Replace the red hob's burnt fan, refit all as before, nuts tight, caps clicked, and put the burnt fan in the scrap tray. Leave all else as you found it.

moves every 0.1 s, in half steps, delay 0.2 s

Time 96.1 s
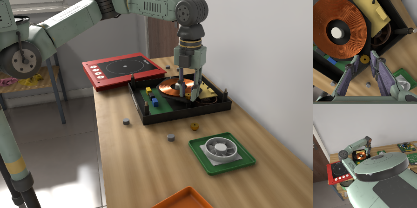C530 R524592430500600499581500442030e456530489

R500500500502626500500
R500500500502626500500
R500500500500626500500
R500500500500626500500e506532504
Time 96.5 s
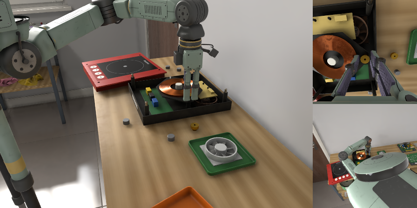C530 R524592430500600500506500400030e457535490

R500502500500626500500
R500502500500624500500
R500500500500624500500
R500498500500622498500
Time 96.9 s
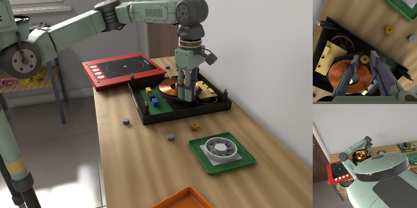C530 R524592430500600500425500434030e458541491

R500500500500626500500
R500502500500624500500
R500500500500622500500
R500500500500626500500
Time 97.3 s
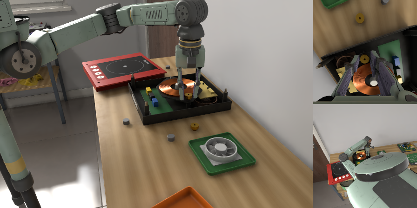C530 R524592430500600500401500516030e458544491

R500500500500626500500e500502500
R500502500500624500500e496488502
R500500500500622498500
R500500500500622498500
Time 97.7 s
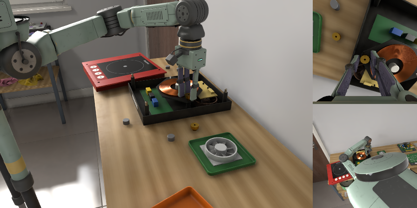C530 R524592430500600499451500587030e459546491

R500500500500624500500
R500500500502610500485
R500500500502526500500
R500500500500434500500
